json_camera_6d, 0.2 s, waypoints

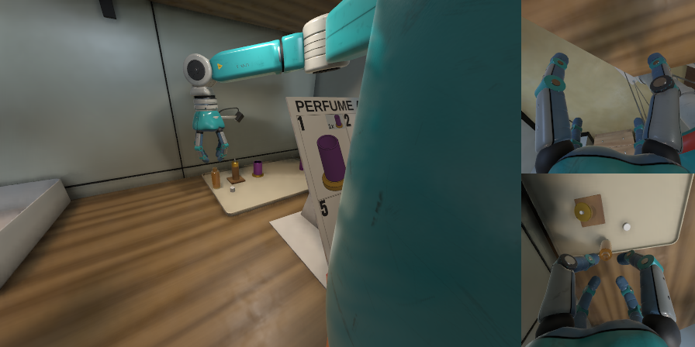R -141 -51 509, 1 92 39, -42 36 -84, 38, tips 0 -26 123, 26 0 123, 0 26 123, -26 0 123. L -276 108 -11, 0 92 39, 51 -33 80, 126, tips 0 73 123, 73 0 123, 0 -73 123, -73 0 123. Base. Head -60 23. Camera 260, 0 -92 -39
{"right": {"position": [-0.141, -0.051, 0.509], "rotation": [0.910, 0.150, -0.387, -0.415, 0.358, -0.837], "gripper": 0.038, "thumb": [0.000, -0.026, 0.123], "index": [0.026, 0.000, 0.123], "middle": [0.000, 0.026, 0.123], "ring": [-0.026, 0.000, 0.123]}, "left": {"position": [-0.276, 0.108, -0.011], "rotation": [-0.863, -0.198, 0.465, 0.505, -0.334, 0.796], "gripper": 0.126, "thumb": [0.000, 0.073, 0.123], "index": [0.073, 0.000, 0.123], "middle": [0.000, -0.073, 0.123], "ring": [-0.073, 0.000, 0.123]}, "base": [0.000, 0.000, 0.000], "head": [-1.040, 0.399]}

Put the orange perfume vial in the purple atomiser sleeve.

{"right": {"position": [-0.142, -0.042, 0.518], "rotation": [0.883, 0.179, -0.433, -0.469, 0.347, -0.812], "gripper": 0.039, "thumb": [0.000, -0.026, 0.122], "index": [0.026, 0.000, 0.123], "middle": [0.000, 0.026, 0.123], "ring": [-0.026, 0.000, 0.123]}, "left": {"position": [-0.276, 0.108, -0.011], "rotation": [-0.863, -0.198, 0.465, 0.505, -0.334, 0.796], "gripper": 0.126, "thumb": [0.000, 0.073, 0.123], "index": [0.073, 0.000, 0.123], "middle": [0.000, -0.073, 0.123], "ring": [-0.073, 0.000, 0.123]}, "base": [0.000, 0.000, 0.000], "head": [-1.038, 0.400]}
